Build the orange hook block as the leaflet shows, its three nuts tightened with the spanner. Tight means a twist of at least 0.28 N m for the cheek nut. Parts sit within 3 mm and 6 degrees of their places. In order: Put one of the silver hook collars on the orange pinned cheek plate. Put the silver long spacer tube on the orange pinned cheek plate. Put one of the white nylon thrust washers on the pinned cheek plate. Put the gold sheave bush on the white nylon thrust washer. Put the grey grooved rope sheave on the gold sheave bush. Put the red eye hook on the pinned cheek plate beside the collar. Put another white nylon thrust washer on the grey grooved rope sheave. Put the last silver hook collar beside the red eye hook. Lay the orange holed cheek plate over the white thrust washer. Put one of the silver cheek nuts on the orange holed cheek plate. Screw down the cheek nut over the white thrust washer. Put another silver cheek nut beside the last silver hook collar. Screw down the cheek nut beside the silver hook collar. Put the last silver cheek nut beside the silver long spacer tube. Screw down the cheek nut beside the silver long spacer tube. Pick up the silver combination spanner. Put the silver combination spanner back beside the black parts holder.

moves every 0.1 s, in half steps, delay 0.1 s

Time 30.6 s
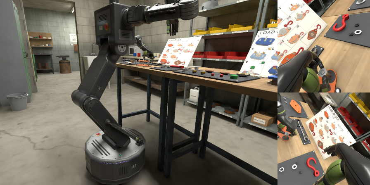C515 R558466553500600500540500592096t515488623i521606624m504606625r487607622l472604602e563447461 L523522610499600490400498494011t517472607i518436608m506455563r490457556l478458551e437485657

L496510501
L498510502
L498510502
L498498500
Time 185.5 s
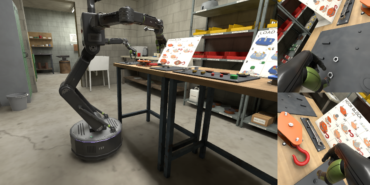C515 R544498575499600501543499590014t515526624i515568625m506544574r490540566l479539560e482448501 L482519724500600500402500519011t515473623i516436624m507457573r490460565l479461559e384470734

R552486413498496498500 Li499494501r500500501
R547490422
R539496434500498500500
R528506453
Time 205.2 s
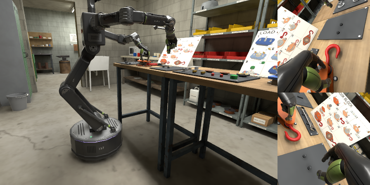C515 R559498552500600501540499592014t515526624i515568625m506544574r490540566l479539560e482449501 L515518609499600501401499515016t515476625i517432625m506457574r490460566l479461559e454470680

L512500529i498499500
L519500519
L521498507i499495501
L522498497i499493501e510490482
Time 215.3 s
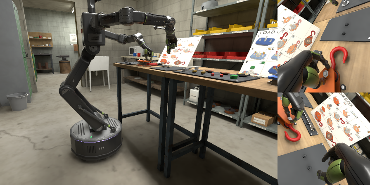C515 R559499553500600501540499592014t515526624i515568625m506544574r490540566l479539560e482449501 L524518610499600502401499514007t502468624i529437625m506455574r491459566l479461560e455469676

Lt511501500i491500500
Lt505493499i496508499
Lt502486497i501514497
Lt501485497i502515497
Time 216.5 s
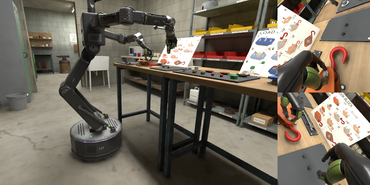C515 R559498553500600501540499592014t515526624i515568625m506544574r490540566l479539560e482449501 L524518610499600501401499514005t512468624i519439625m506455574r491459566l479461560e455469676

Li501511496
Lt498503500i502496500
Lt498506500i503494500
Li501493500
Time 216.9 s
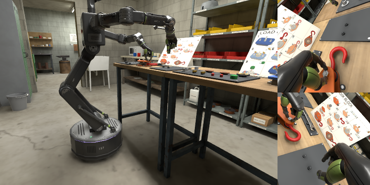C515 R559498553500600501540499592014t515526624i515568625m506544574r490540566l479539560e482449501 L524518610499600502401499514005t509467624i522440624m506455574r491459566l479461560e455469676

Lt502504500i498495500
Lt506503500i495497500
Lt508502500i493498500
Lt506500500i494501500
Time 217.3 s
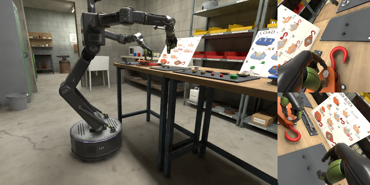C515 R559498553500600501540499592014t515526624i515568625m506544574r490540566l479539560e482449501 L524518610499600502401499514014t511473624i520433624m506455574r491459566l479461560e455469676

Lt503494499i497506499
Lt502487498i501512498
Lt501484497i502515497
Lt498487497i502513497
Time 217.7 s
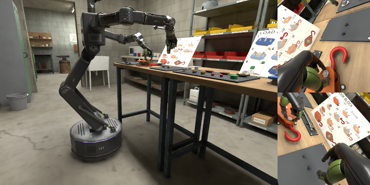C515 R559498553500600501540499592014t515526624i515568625m506544574r490540566l479539560e482449501 L524518610499600502401499514009t517470623i515437624m506455574r491459566l479461560e455469676

hold
hold
Lt499488497
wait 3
Lt499488496i503512496
hold
Lt500501500i500498500
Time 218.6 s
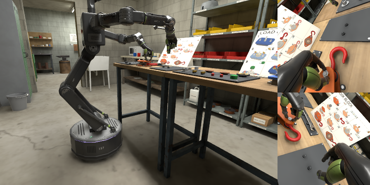C515 R559498553500600501540499592014t515526624i515568625m506544574r490540566l479539560e482449501 L524518610499600502401499514007t515469624i517439624m506455574r491459566l479461560e455469676

Lt500505500i499494500
Lt500505500i499494500
Lt500504500
Lt502502500i499498500
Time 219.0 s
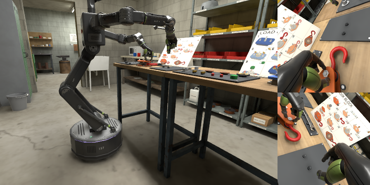C515 R559499553500600501540499592014t515526624i515568625m506544574r490540566l479539560e482449502 L524518611499600502401499514014t515473624i517433624m506455574r491459566l479461560e455469676

Li498499500
Lt502500500
Lt501496500i499503500
Lt501490499i501510499
Lt500485497i502515497
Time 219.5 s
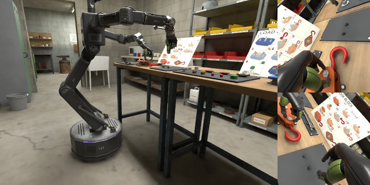C515 R559498553500600501540499592014t515526624i515568625m506544574r490540566l479539560e482449501 L524518610499600502401499514015t517474624i515432625m506455574r491459566l479461560e455469676

Lt497486497i502514497
hold
hold
Li502512496
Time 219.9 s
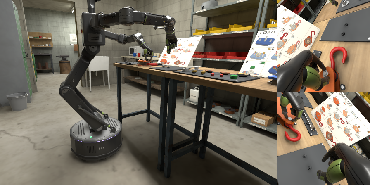C515 R559498552500600501540499592014t515526624i515568625m506544574r490540566l479539560e482449501 L524518610499600501401499514007t515469624i515438625m506455574r491459566l479461560e455469676

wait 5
Lt502488496i502511496
Lt502493498i501505498
Lt501502499i500497499
Lt500505500i499494500
hold
Lt499503500
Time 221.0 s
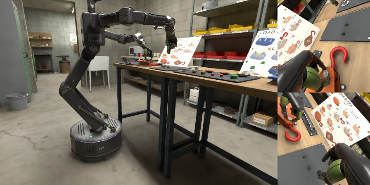C515 R559498553500600501540499592014t515526624i515568625m506544574r490540566l479539560e482449502 L524518610499600502401499514012t517472624i516434624m506455574r491459566l479461560e455469676

Li500498500
hold
Li500500501
Lt499500501m500501500
hold
Li499501500
Lt500495500i500505500
Lt500494500
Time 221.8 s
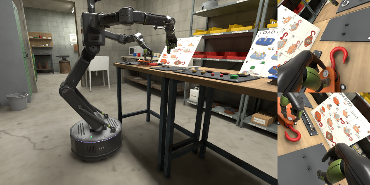C515 R559498553500600501540499592014t515526624i515568625m506544574r490540566l479539560e482449501 L524518610499600502401499514015t515474625i515432625m506456574r491459566l479461560e455469676

Li500505500
Lt499500500i501505500
Lt500499500i500502500
Lt500494498i500505498r500500499l500500499
Lt501489497i501508497m500500497r499500497l500500497
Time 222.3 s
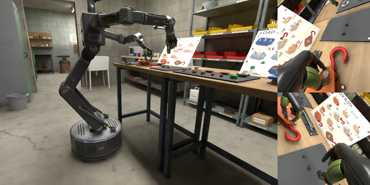C515 R559498553500600501540499592014t515526624i515568625m506544574r490540566l479539560e482449501 L524518610499600501401499514010t515471625i516437626m506456574r491459566l479461560e455469676

Lt501491498i501507498
Lt501494499i501504499m500500497r500500497
Lm500500497r500500497l500500498
Lm500500497l500499498
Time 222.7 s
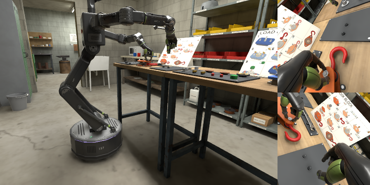C515 R559498553500600501540499592014t515526624i515568625m506544574r490540566l479539560e482449501 L524518610499600502401499514008t515470625i516437625m507456571r490459563l479460557e455469676

Lm500500497r500499497l500499498
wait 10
Lt501491498i501509498m500500501r500500501l500500501
Lt500502500i500498500m500500502r500500502l500500502
Lt500505500i500495500m500500503r500500503
Lm500500503l500500502
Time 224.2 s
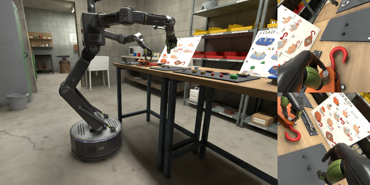C515 R559498553500600501540499592014t515526624i515568625m506544574r490540566l479539560e482449501 L524518610499600502401499514008t515470625i516437625m507456568r490459561l478459555e455469676

Lt501503500i499497500m500500503r500500502l500500502
Lr500500502
Lt502500500m500500502l501500502
Lt501496500i500504500r500500502
Lt501489498i501510498
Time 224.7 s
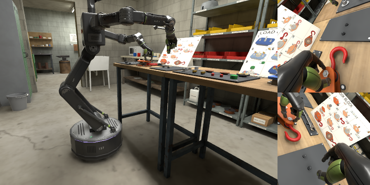C515 R559498553500600501540499592014t515526624i515568625m506544574r490540566l479539560e482449501 L524518610499600502401499514015t516474625i515433625m507456572r490459564l478460558e455469676

Lt500484497i502515497m500499501
Lt497486497i502514497
Li502513497
Lt497487497i503513496m500500501l500500501
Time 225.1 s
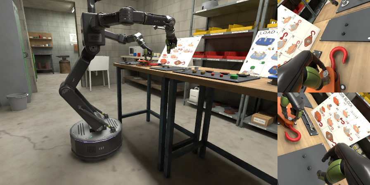C515 R559498553500600501540499592014t515526624i515568625m506544574r490540566l479539560e482449501 L524518610499600501401499514007t516469625i516438625m507456574r490459565l479460559e455469676

Lt497486496i504513495
Lt496485496i504513495r500500501
Lt497484497i504513496
Lt498484497i503513496
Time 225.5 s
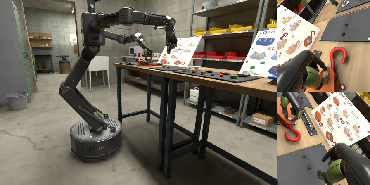C515 R559498553500600501540499592014t515526624i515568625m506544574r490540566l479539560e482449501 L524518610499600501401499514006t512468625i520440625m507456574r490459566l479460560e455469676

Lt499484497i501513496
Lt501484497i499512496
Lt495498500i503499501
Lt494500500i505497501
